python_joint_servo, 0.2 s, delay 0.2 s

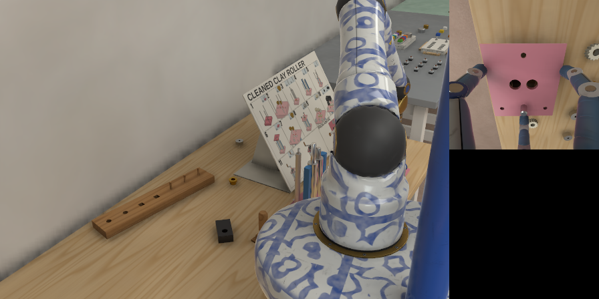R joints 72 61 -22 88 34 38 -70, 90 -514 49, 1 0 -100, 76 -65 1, 121, tips 0 -71 148, 59 35 148, -56 32 149. Torso joints 584. Base. Camera -45 716 785, 39 -78 -48, -90 -42 -5
arm.servo_j([1.252, 1.066, -0.388, 1.538, 0.593, 0.660, -1.223])
arm.gripper.move(0.121)
arm.move_thumb(0.000, -0.071, 0.148)
arm.move_index(0.059, 0.035, 0.148)
arm.move_middle(-0.056, 0.032, 0.149)
torso.move(0.584)
base.move(0.000, 0.000, 0.000)

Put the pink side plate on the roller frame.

arm.servo_j([1.175, 0.880, -0.489, 1.601, 0.543, 0.806, -1.160])
arm.gripper.move(0.106)
arm.move_thumb(0.000, -0.053, 0.149)
arm.move_index(0.037, 0.015, 0.149)
arm.move_middle(-0.038, 0.024, 0.150)
